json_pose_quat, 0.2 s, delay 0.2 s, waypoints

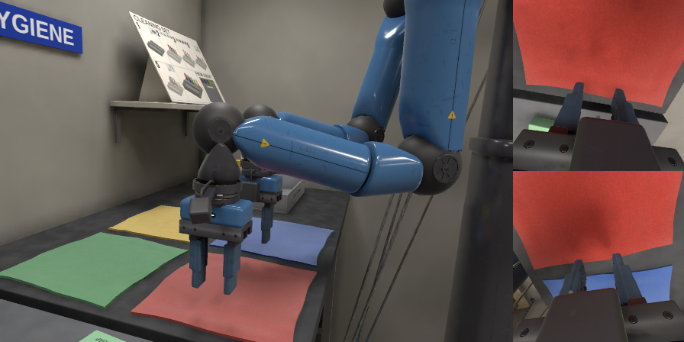R 347 146 69, -1 2 -100, 100 -2 -1, 38. L 345 345 65, 1 0 -100, -100 -1 -1, 40. Base. Camera 149 785 312, 29 -94 -17, -95 -31 4
{"right": {"position": [0.347, 0.146, 0.069], "rotation": [0.011, -0.715, -0.699, -0.006], "gripper": 0.038}, "left": {"position": [0.345, 0.345, 0.065], "rotation": [0.004, -0.709, 0.705, -0.002], "gripper": 0.040}, "base": [0.000, 0.000, 0.000]}

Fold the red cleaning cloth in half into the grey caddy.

{"right": {"position": [0.343, 0.161, 0.062], "rotation": [-0.001, -0.705, -0.709, -0.002]}, "left": {"position": [0.344, 0.344, 0.062], "rotation": [0.003, -0.709, 0.705, -0.002]}, "base": [0.000, -0.001, 0.000]}
